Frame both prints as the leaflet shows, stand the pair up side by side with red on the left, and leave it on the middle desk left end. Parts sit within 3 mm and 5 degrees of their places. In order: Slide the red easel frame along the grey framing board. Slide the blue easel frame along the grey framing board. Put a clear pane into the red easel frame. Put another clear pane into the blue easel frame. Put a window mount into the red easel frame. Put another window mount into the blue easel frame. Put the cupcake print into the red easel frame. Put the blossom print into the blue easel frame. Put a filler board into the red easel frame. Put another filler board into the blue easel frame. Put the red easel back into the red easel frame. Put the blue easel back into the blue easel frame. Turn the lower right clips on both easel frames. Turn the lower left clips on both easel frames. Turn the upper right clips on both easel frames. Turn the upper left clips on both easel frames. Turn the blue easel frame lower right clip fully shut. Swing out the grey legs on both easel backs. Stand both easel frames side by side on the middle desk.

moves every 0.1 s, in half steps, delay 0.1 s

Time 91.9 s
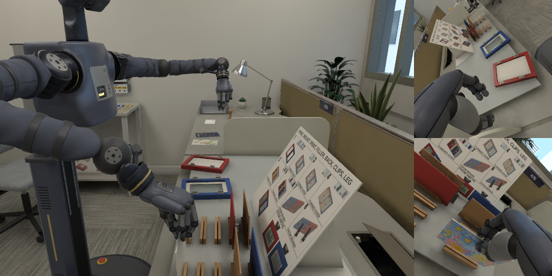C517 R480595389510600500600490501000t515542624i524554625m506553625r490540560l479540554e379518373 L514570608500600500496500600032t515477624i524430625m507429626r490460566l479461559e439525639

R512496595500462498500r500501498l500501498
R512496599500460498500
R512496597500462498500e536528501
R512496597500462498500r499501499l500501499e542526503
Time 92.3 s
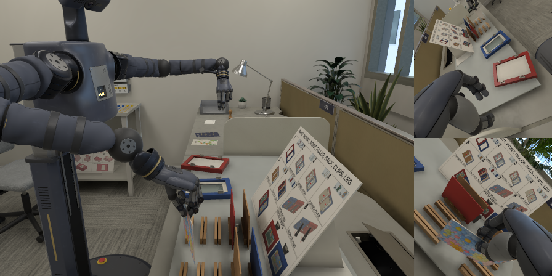C517 R482594408511599501595489528000t515542624i524554625m507553625r490540557l479541552e383523373 L514570608500600500496500600032t515477624i524430625m507429626r490460566l479461559e439525639

R514496595500462498500
R512498595500462500500
R512496597502462500500r500502499
R512494597502462498500
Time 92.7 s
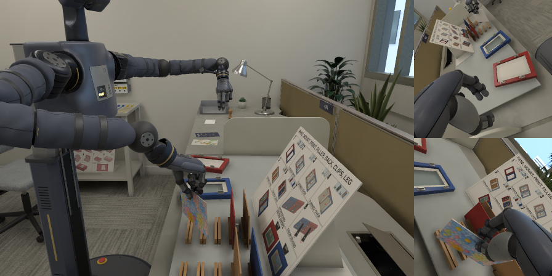C517 R484593429511599504584488553000t515542624i524554625m507553625r490541557l478542551e393529374 L514570608500600500496500600032t515477624i524430625m507429626r490460566l479461559e439525639

R512496595502462498500
R512496595500462498500
R514496595500462498500
R514498595502462498500
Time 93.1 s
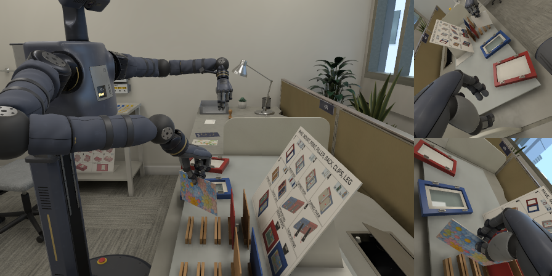C517 R487592449511599508565487575000t515542624i524554625m507553625r490543556l478542551e406537378 L514570608500600500496500600032t515477624i524430625m507429626r490460566l479461559e439525639

R514496597502462498500
R512496597502462498500
R512496595502462498500e578520550
R512498595502462498500
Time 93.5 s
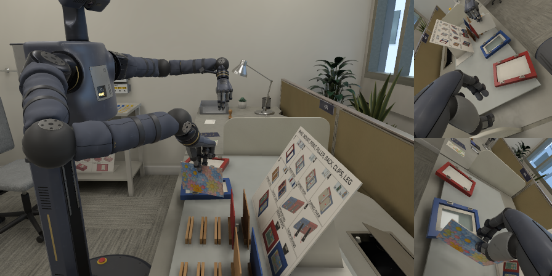C517 R490592470510599511542486590000t515542624i524554625m507553625r490543556l478542551e421545386 L514570608500600500496500600032t515477624i524430625m507429626r490460566l479461559e439525639

R514498595502462498500
R512502595502462498500
R512510593500464498500
R511516587500468500500
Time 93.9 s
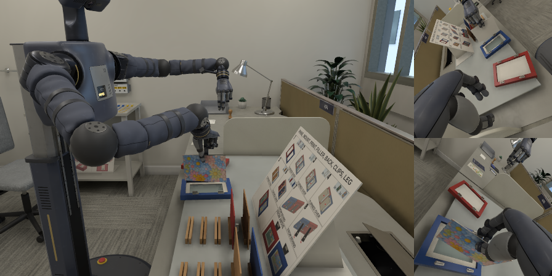C517 R492591491507599515515484598000t515542624i524554625m507553625r490543556l478542551e437549399 L514570608500600500496500600032t515477624i524430625m507429626r490460566l479461559e439525639

R510518569502478500500
R506516548
R502510524
R501502508500500498500
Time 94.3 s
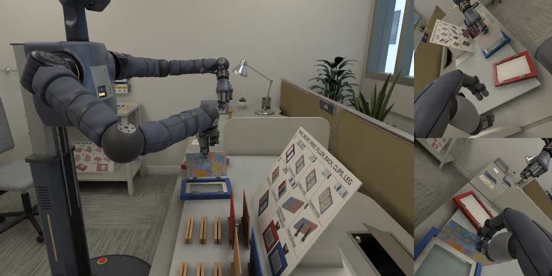C517 R494595506505599516498484599000t515542624i524554625m507553625r490543556l478542551e446553412 L514570608500600500496500600032t515477624i524430625m507429626r490460566l479461559e439525639

hold
hold
R498512496504498500500
R496524494506498500500
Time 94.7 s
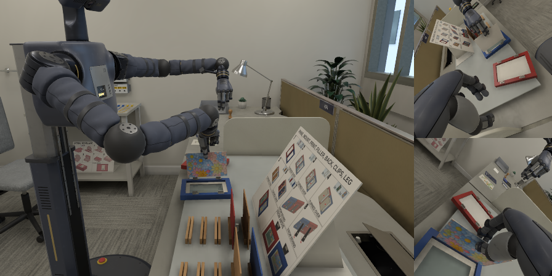C517 R494595507505599516498484599000t515542624i524554625m507553625r490543556l478542551e447553413 L514570608500600500496500600032t515477624i524430625m507429626r490460566l479461559e439525639

R494528495506498500500
R496520496506498498500
R492512503e494504495
R493504507
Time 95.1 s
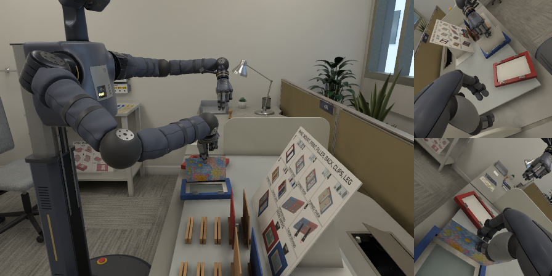C517 R493600506506598520496480598000t515542624i524554625m507553625r490543556l478542551e444557412 L514570608500600500496500600032t515477624i524430625m507429626r490460566l479461559e439525639

R499504508500500504500
R506510505501498508500t501514495i498493498m499492496
R508512503501498508500t500505498i499498499m500497498
R504508502500500506500t500499500i500501500m500501500
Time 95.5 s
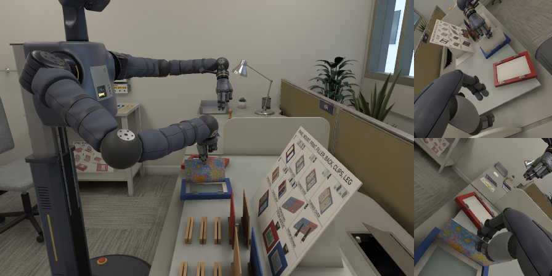C517 R493602508503598521496479598000t515542624i524554625m507553625r490543556l478542551e445557414 L514570608500600500496500600032t515477624i524430625m507429626r490460566l479461559e439525639

R500506502t500498500i500502500m500502500
Rt500500499i500501500m500501500
Rt500499500i500501500m500501500
R502498498t500497500i500504500m500504500
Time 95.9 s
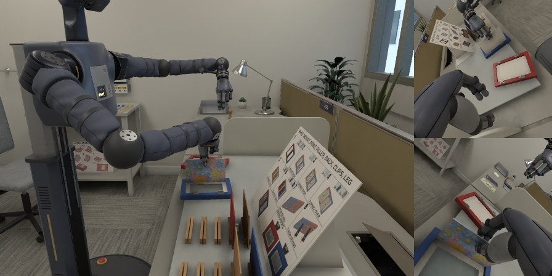C517 R493603508501598521496479598001t515540624i524556625m507555625r490543556l478542551e445558415 L514570608500600500496500600032t515477624i524430625m507429626r490460566l479461559e439525639

R501494490t500486500i500512500m500511500r500498504l500498504
R500494480t500494500i500505500m500504500r500499504l500499503
R499504466498502502500t500489500i500510500m500509500r500497504l501498506
R500518454t500497500i500503500m499503500r500499505l500500503
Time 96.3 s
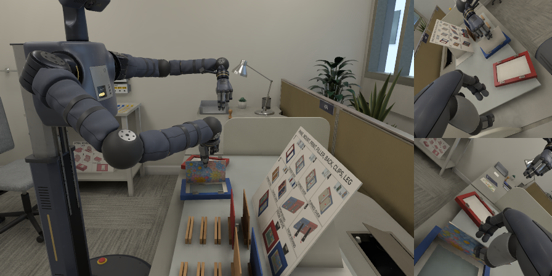C517 R493602506501598521496479598017t515531624i524564625m507563625r490541559l478540554e445557414 L514570608500600500496500600032t515477624i524430625m507429626r490460566l479461559e439525639

R502530450500502502500t500491500i500508500m499509500r500499505l500500503
R500540454t500497500i500501500m500503500l500500502
R499546462t500492500i500507500m500508500r500500502
R500550470t500497500i500502500m500503500r500500502
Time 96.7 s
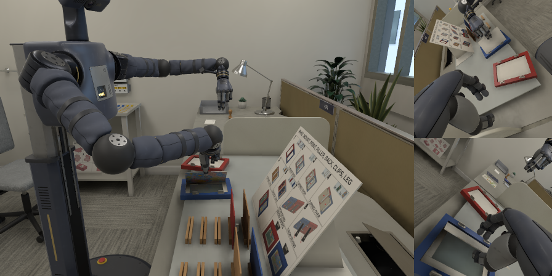C517 R494608496500598521498479598030t515525624i524570625m506569625r490540564l478540557e440559409 L514570608500600500496500600032t515477624i524430625m507429626r490460566l479461559e439525639

R500542480t500492500i500507500m500507500l501500501
R499532488t500497500i500503500m500502500e496504500
R499518490t500494500i500506500m500506500
R501508490i500504500l500499501
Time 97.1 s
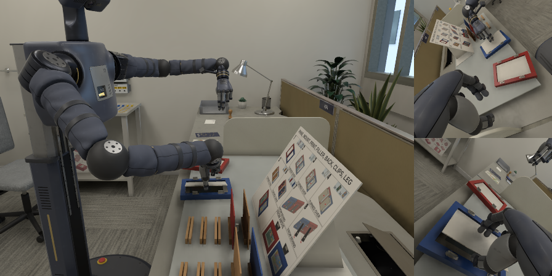C517 R494617492500598521498479598042t515518624i524575625m506575625r490540566l479540559e437562409 L514570608500600500496500600032t515477624i524430625m507429626r490460566l479461559e439525639

R500504500
R499502514t500497500
R498502520
R500500520
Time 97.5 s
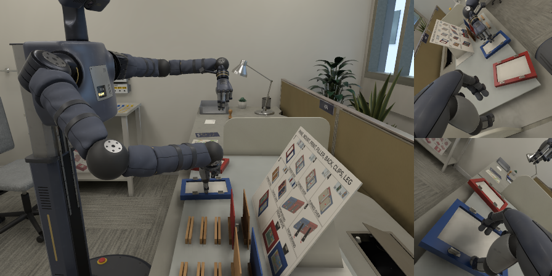C517 R494618491500598521498479598049t515515624i524579625m506579626r490540566l479539560e438562409 L514570608500600500496500600032t515477624i524430625m507429626r490460566l479461559e439525639

R499488514
R499474508t501501500
R500476502
Rt500501500
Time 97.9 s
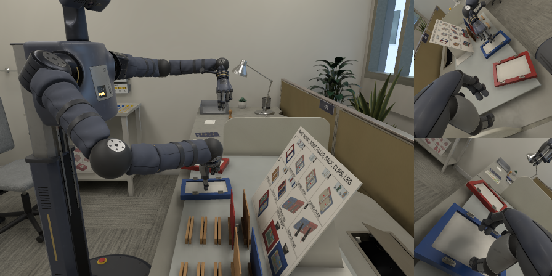C517 R494615495500598521498479598051t515514624i524579625m506579626r490540566l479539560e439561410 L514570608500600500496500600032t515477624i524430625m507429626r490460566l479461559e439525639

hold
hold
R507494485500512500500t500501500i500499500m500499500
R511488469498524500500i499500500
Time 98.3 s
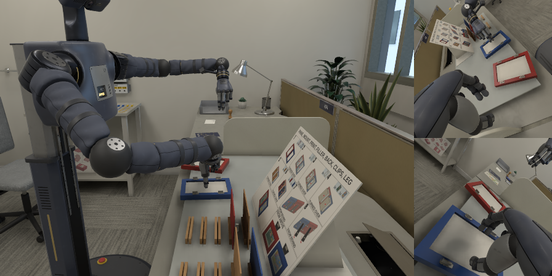C517 R494614495500598521499479598050t515514624i524579625m506579626r490540566l479539560e439561410 L514570608500600500496500600032t515477624i524430625m507429626r490460566l479461559e439525639

R516484457498534500500t500506500i500497500m500497499r500500499l500500499
R518484454498536500500t500503500m500497500r500501500l501500500
R518484454498536500500t500505500i500497500m500497500r500500499
R520484454496536502500t500501500i500497500m500497500r500500501
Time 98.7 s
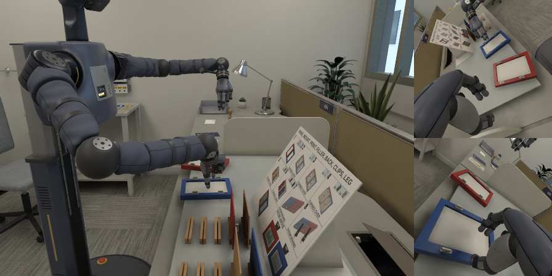C517 R498611486504598519523481596043t515518624i524576625m506576625r490540566l479539559e434558403 L514570608500600500496500600032t515477624i524430625m507429626r490460566l479461559e439525639

R520484454496538502500t500505500r500500499
R520484454498538500500t500501500i500498500m500498500r500500501e481474469
R518484454498538500500t500505500i500498500m500497500r500500499
R518482454498536502500t500501500i500498500r500500501
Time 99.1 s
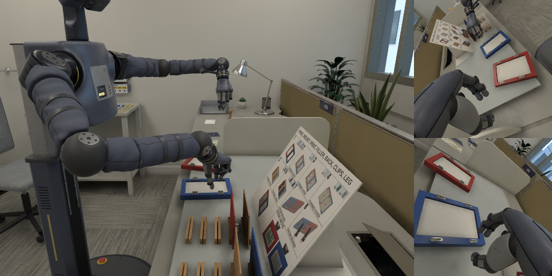C517 R502608476508599515548483586038t515521624i524574625m506574625r490540566l479539560e430554396 L514570608500600500496500600032t515477624i524430625m507429626r490460566l479461559e439525639

R520482454498536502500t500505499i500497499r500500499
R520484454498538502500t500501500i500498500m500498500r499500500
R520486454496538502500t500505499i500498500m500498499r500500499
R520484454496536502500t500500501m500498500r500500501
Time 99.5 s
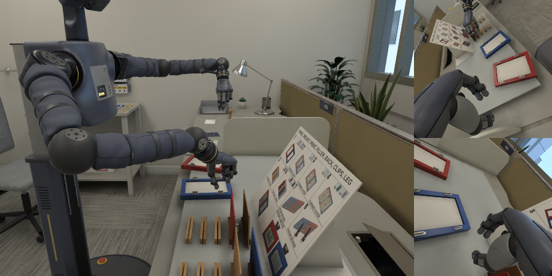C517 R507604466510599511570485570031t515525624i524571625m506571625r490540566l479539560e426551392 L514570608500600500496500600032t515477624i524430625m507429626r490460566l479461559e439525639

R520482454498536502500t500503500r501500500
R520484454498538502500t500507498i500496499m500496499r500500498l500500498
R520484454498538502500t500502500i500499500m500499500r499500500l500501500
R520484454498538502500t500506498i500497499m500497499r499500498l500501499
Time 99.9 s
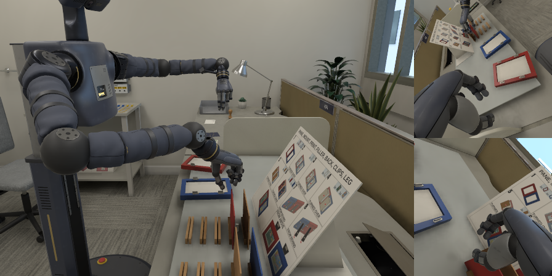C517 R511601456511599506586488549024t515530623i524568625m506568624r490540565l479539559e424550390 L514570608500600500496500600032t515477624i524430625m507429626r490460566l479461559e439525639

R520484454498536502500t500496501i500502501m500502501r500500501l500500501
R520486454498536502500t500503500i500498500m500498500r500500499l500500499
R520488454498538502500t500497501i500499501m500499501r500500501l500500501
R520490454500538502500t500500501i500499500m500499500
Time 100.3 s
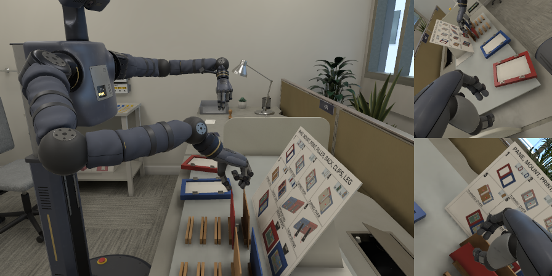C517 R516597446510599503597489524023t515530624i524568625m506567625r490540565l479539559e423550389 L514570608500600500496500600032t515477624i524430625m507429626r490460566l479461559e439525639

R520492454500536502500t500506498i500497499m500496499r500500499l500500499
R520496454498534502500t500499500i500498500m500499500r500500501l500500501e510496503
R520502456498524502500t500504499i500498500m500498500r500500499l501500500
R517508462500512502500t500498502m500499501r500500501
